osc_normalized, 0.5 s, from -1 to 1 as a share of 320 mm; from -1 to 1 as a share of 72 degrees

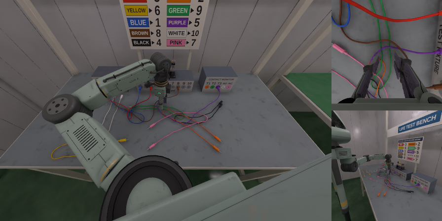R 643 -136 46, 0 0 -100, 86 -50 0, 39. Base. Head -18 52. Camera 227 -23 527, 59 -19 -79, -31 -95 0

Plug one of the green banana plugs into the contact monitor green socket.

[-0.002, 0.001, -0.074, 0.000, 0.000, -0.019, 0.35, 0.000, 0.000, 0.000, 0.000, 0.000]
